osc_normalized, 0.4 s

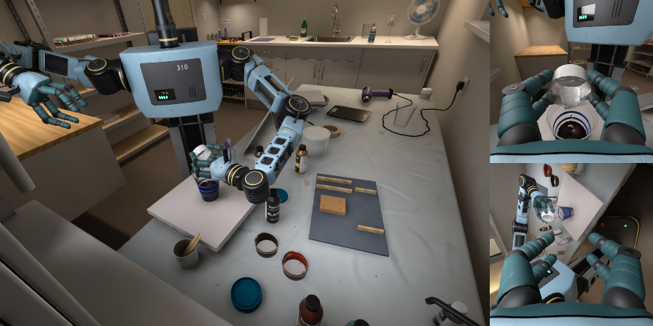R 297 -259 375, 12 69 -71, -12 -70 -70, 48, tips 18 -32 131, 19 32 131, -19 32 131, -19 -32 131. L 343 70 218, -79 -61 1, -61 79 0, 45, tips 19 30 131, 19 -32 131, -19 -33 131, -19 32 131. Base. Camera 961 136 602, -82 8 -57, 14 99 -6

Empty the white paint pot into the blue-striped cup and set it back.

[0.000, 0.000, 0.000, 0.000, 0.000, 0.000, 0.14, 0.000, 0.000, 0.000, 0.000, 0.000, 0.000, 0.000, 0.000, 0.000, 0.000, 0.000, 0.000, 0.019, 0.019, -0.005, -0.129, 0.174, 0.004, 0.45, 0.000, 0.000, 0.000, 0.000, 0.000, 0.000, 0.000, 0.000, 0.000, 0.000, 0.000, 0.000, 0.000, 0.000, 0.000]
